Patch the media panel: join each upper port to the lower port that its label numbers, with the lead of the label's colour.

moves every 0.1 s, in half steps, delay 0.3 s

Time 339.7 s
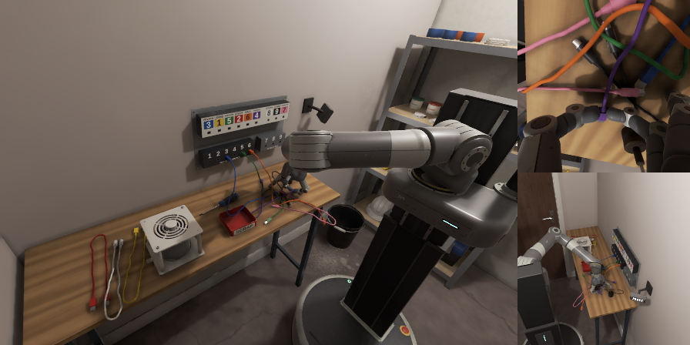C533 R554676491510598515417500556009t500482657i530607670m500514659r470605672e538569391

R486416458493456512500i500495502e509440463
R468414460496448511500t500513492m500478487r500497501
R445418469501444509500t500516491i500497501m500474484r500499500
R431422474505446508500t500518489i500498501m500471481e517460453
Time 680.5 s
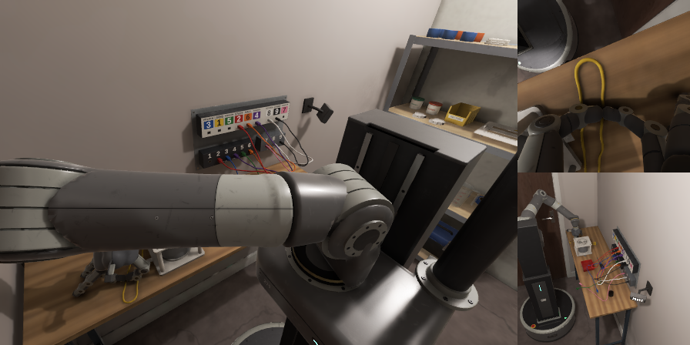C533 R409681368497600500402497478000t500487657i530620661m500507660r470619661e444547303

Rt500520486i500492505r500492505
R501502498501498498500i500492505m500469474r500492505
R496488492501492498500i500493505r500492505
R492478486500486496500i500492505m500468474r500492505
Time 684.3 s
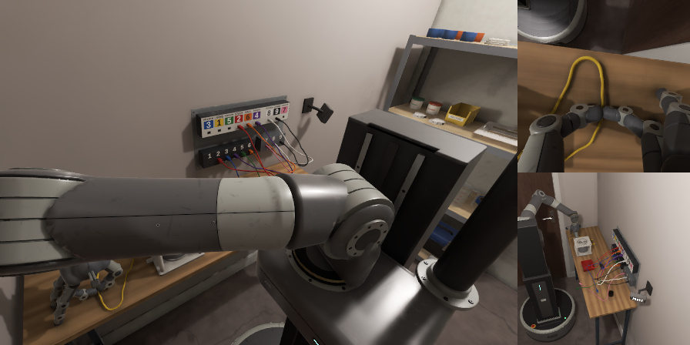C533 R393679357496600497424495435000t500488659i530598675m500507662r470599674e445548300

Rt500495501i500506495m500507501
Ri500508493m500501500r500503498
Ri500503497
Rm500499500
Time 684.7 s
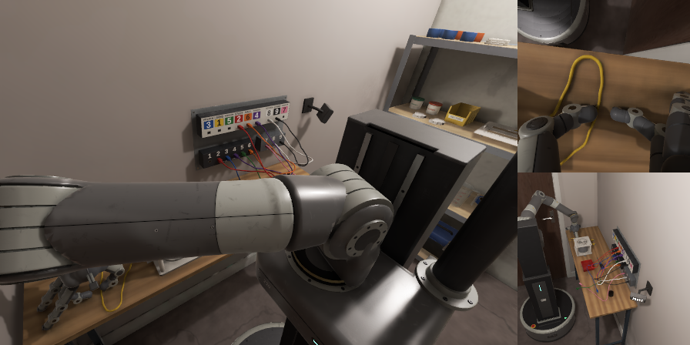C533 R393680356498600498424497435022t500477658i530620662m500522660r470624658e445549299

R500494500e502500494
R501474503e503490492
R500454506500502500500r500502498
R495444519505512504500
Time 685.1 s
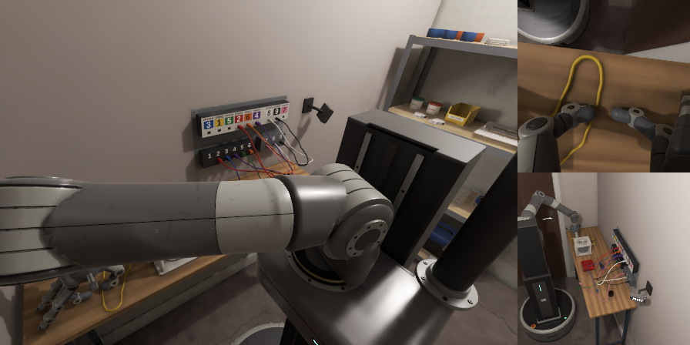C533 R393680357498600499424498435023t500476658i530624657m500522660r470623658e445549299

R494448534510524508500
R489460547515534512500
R488474555519540511500
R485480558521544512500
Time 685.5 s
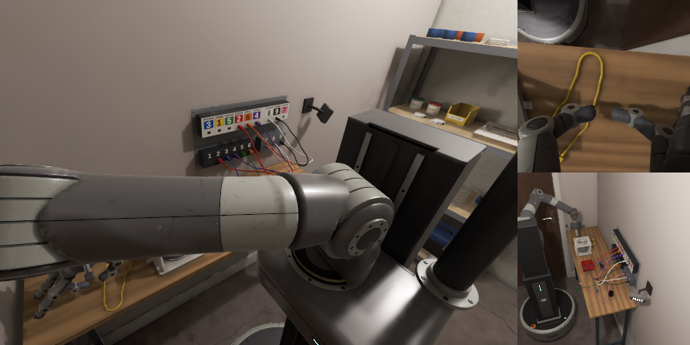C533 R392670360496600501420497440022t500476658i530624657m500521660r470623659e446544297

R484482560522546510500
R485482558523544508500
R485482558523542506500
R488490562524542505500
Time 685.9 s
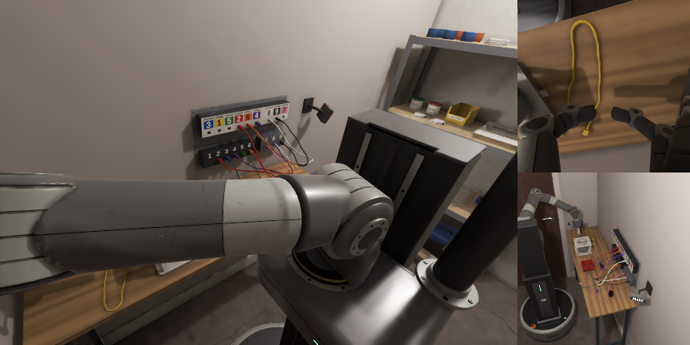C533 R389664373490598518405496468022t500476658i530624657m500521660r470623659e447544294

R492504563522538504500
R499522561518530504500
R505534555512520502500
R507536545509514503500
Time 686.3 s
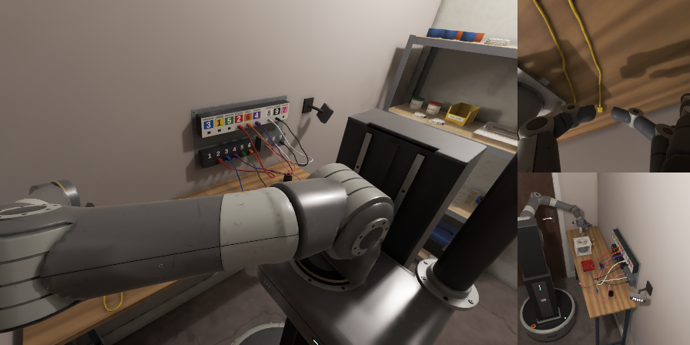C533 R387661387495593537400495500022t500476658i530624657m500521660r470623659e447553292

R506530536507510505500
R504516518504506501500
R500504504
hold
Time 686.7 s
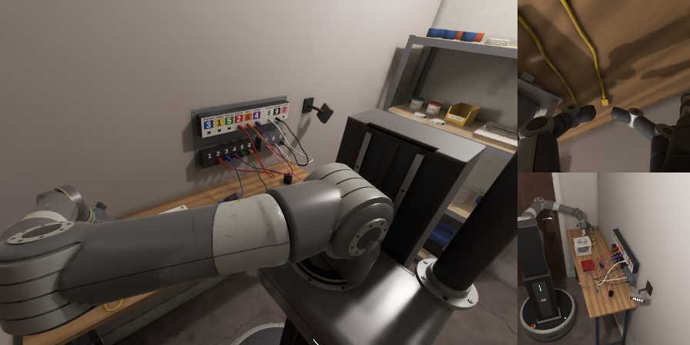C533 R388668398500589545401492515022t500476658i530624657m500521660r470623659e445565296

hold
R500510511500490500500
R499522519502480501500
R499526525502474501500
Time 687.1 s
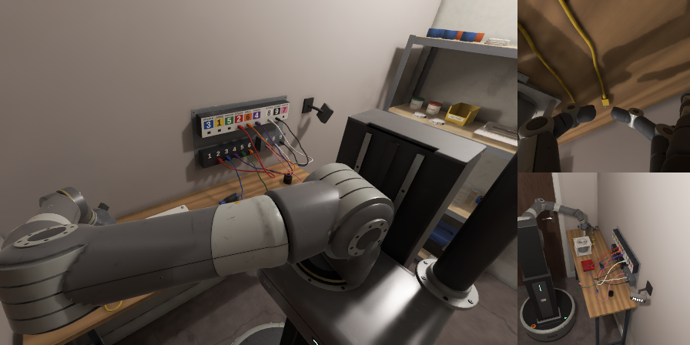C533 R388669400500589546402492517022t500476658i530624657m500521660r470623659e445568298

R498526523502474501500
R498530516502482501500
R498530510502490501500
R499528504
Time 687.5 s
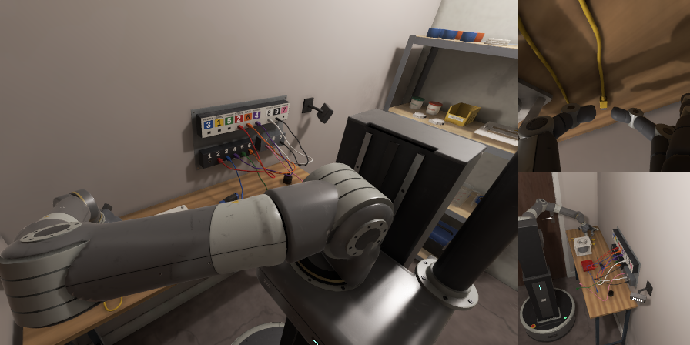C533 R387673404493588546400492501022t500476658i530624657m500521660r470623659e444569300

R497524501
R498514499
hold
hold
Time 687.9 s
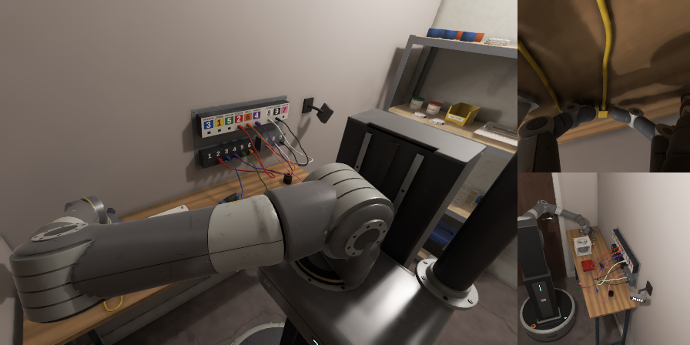C533 R387680406490588546401492494022t500476658i530624657m500521660r470623659e444572303

Rt500504501m500495500r500502498
hold
hold
Rt500503501m500495500
Rm500495500
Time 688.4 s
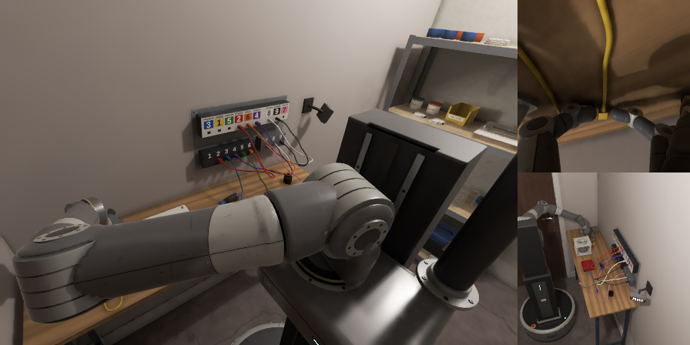C533 R387680406490588547401492494019t500478657i530624657m500519660r470622659e444573303

Rt500503501m500500501
Rt500505497i500497502m500490494r500501499
Rt500512493i500493506m500478486r500498502
Rt500517489i500492506m500470478r500494505
Ri500492506m500472480r500492506
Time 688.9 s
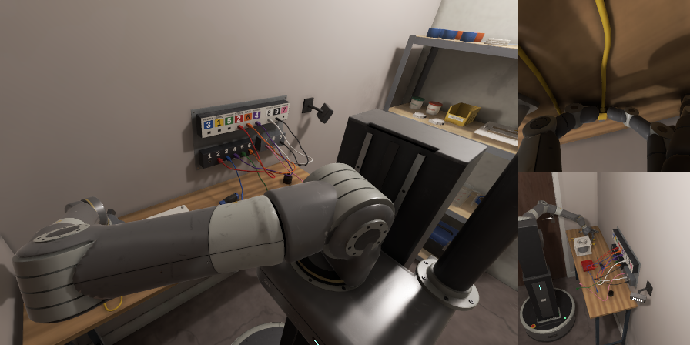C533 R387680406490588546401492494012t500481657i530624657m500516661r470622660e444573303

Rt500519489i500492506m500470480r500491507
Ri500492506r500493505
Rr500493505
Ri500492506m500470479r500496502
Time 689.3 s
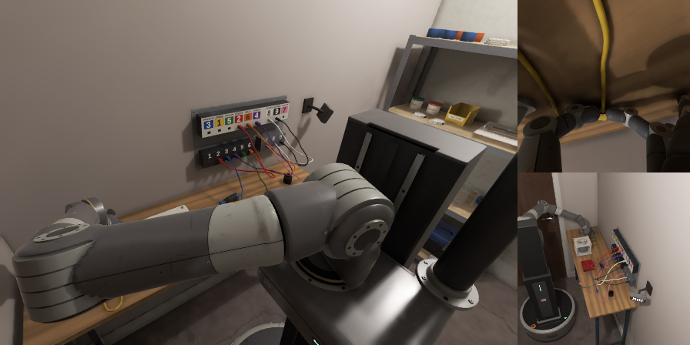C533 R386680406489588546401491494008t500482656i530620660m500514659r470615665e444573303

Rr500497502
R503494499
R501474496501500498500i500492506r500496502
R498450495501498498500i500492505r500497502
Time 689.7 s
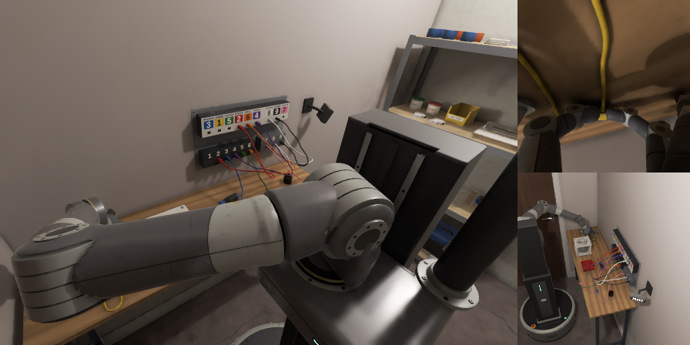C533 R386680406489588546401490494008t500482657i530618662m500513659r470607671e444572303

R493434491500494500500t500517489i500492505m500472480r500497501
R495426490501488498500t500514492i500492505m500476485r500495503
R496416488501476496500t500511494i500492505m500481489r500494503
R496406488501466496500t500510495i500492505m500483490r500494503
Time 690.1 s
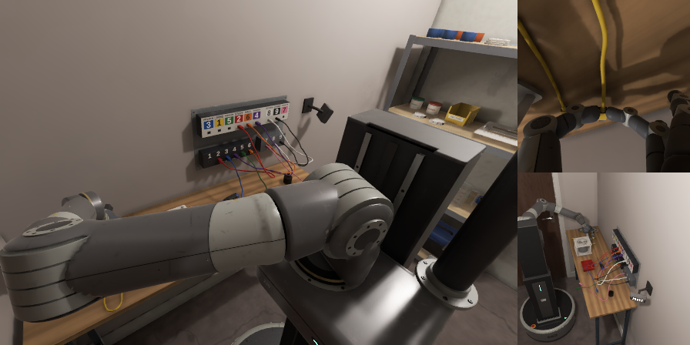C533 R386673405488588546401490493008t500482657i530610668m500513660r470605672e444568301

R496402488501462496500t500512493i500491504m500480487r500498501
R495400490501460496500t500514492i500492504m500477485r500499500e517416489
R495398490501458496500t500516490m500474482r500499500
R498396493501454496500t500518489i500498501m500472480
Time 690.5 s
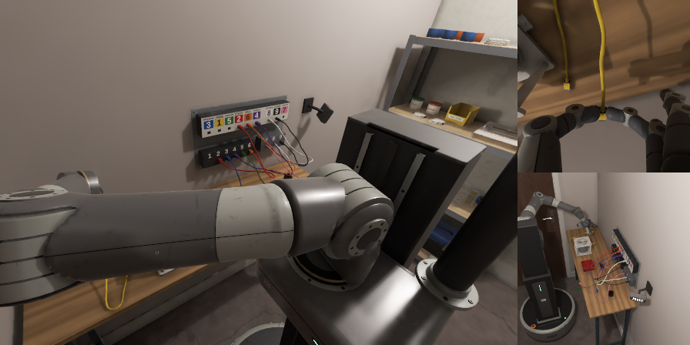C533 R385653402480588544404492472008t500482657i530601674m500513660r470598675e445552297

R498394499503452497500t500519488m500470478r500498501
R499394504501450498500t500520488m500469478r500498501
R498394506500448500500r500498501
R499390508500446500500e529420543
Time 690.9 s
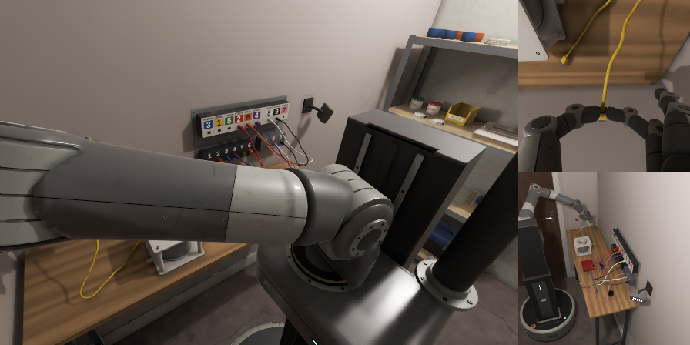C533 R383630400468588536419495441008t500482657i530594677m500513660r470597676e450532296

R500390506500444500500
R499392508498444499500
R500392511499446497500
R501394513500446500500
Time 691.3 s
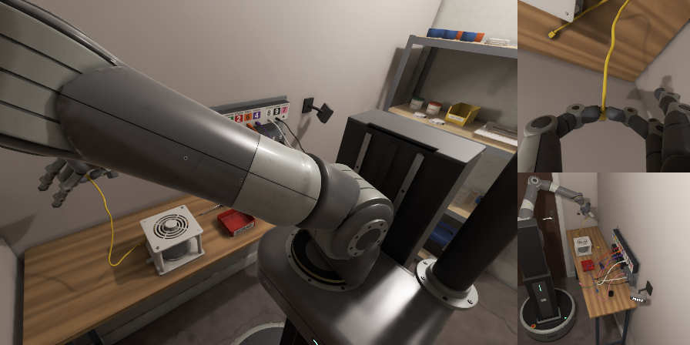C533 R383606401456587521449496414008t500483657i530594677m500514660r470595676e456512303

R503398516500446500500
R505402521498446499500
R508406524498448499500
R509408527498450499500
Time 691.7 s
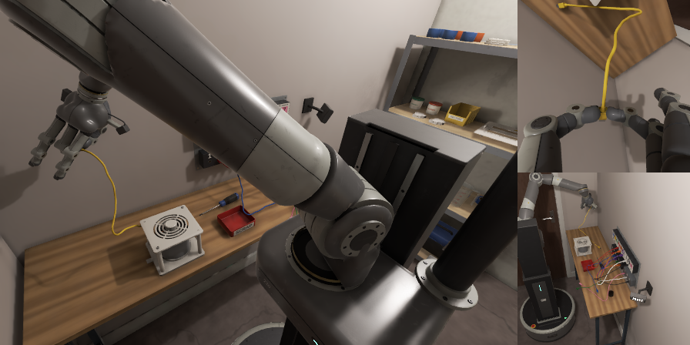C533 R383582402452587502489496401008t500483657i530594677m500514660r470595676e464498316

R509408527498448499500
R516414532500450500500
R527426538500456500500
R538442542498462499500
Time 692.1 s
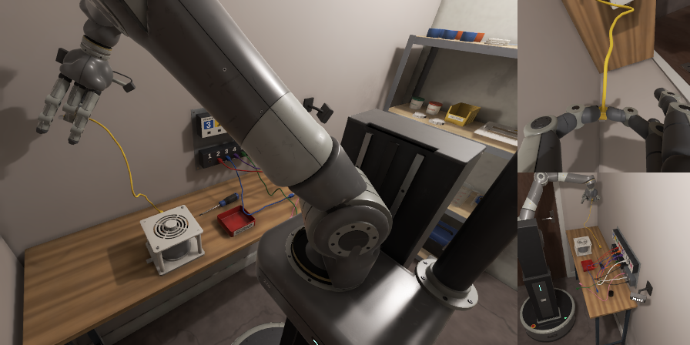C533 R385561407455588483528496404008t500483657i530594677m500514660r470595676e469492334

R547458545498468499500
R551472547498474499500
R550480544497478501500
R547482541499480502500
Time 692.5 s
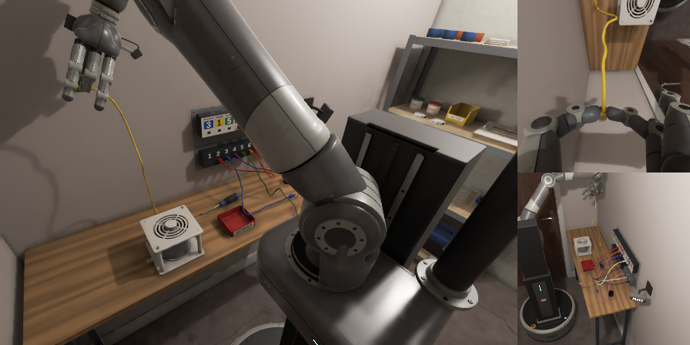C533 R392546415463588470558496418008t500483657i530594676m500514660r470595676e473493353

R542484537500484500500
R531488526498490499500
R513496511498494499500t500518488m500470479r500499500
R502500501t500515491i500497501m500475484r500497501
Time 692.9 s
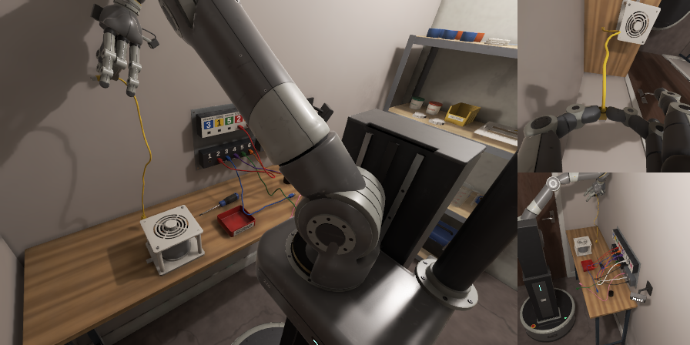C533 R403541425468588464571496429008t500483657i530594676m500514660r470595676e477496366

Rt500512493i500493503m500479488r500495502
Rt500509495i500495502m500484491r500495502
Ri500499500r500499500
Ri500503499r500502499
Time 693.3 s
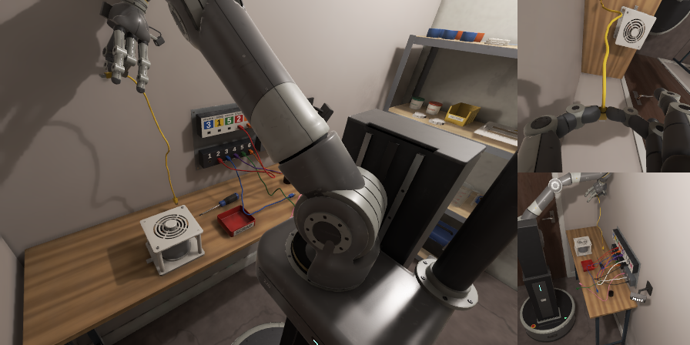C533 R406540427470588462573496432008t500483657i530593677m500514660r470593677e479498372

hold
Ri500504499r500503499
hold
hold
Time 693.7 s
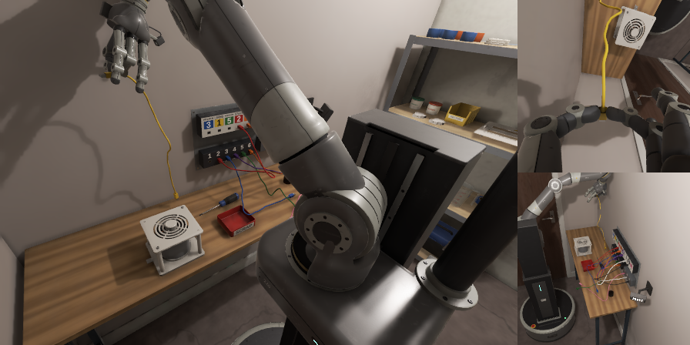C533 R406540427470588462573496432008t500482657i530591678m500514660r470591678e479498371

hold
hold
hold
hold
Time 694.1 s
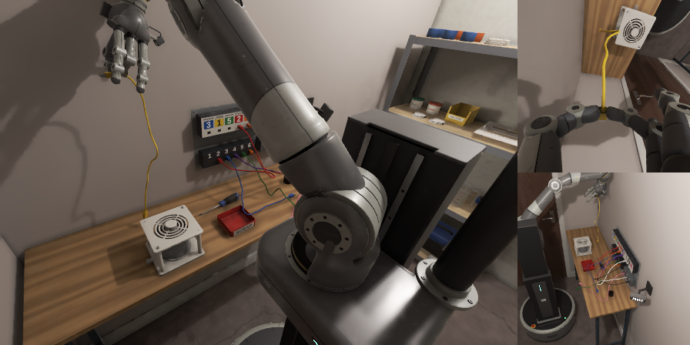C533 R406540427470588462573496432008t500482657i530594677m500514660r470594677e479498371

hold
hold
hold
hold
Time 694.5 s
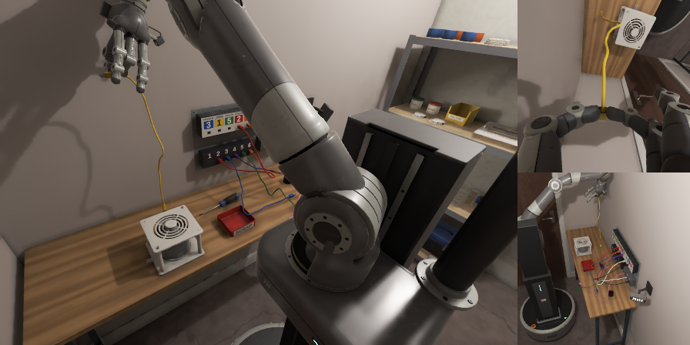C533 R406540427470588462573496432008t500482657i530594677m500514660r470594677e479498371

hold
hold
hold
hold
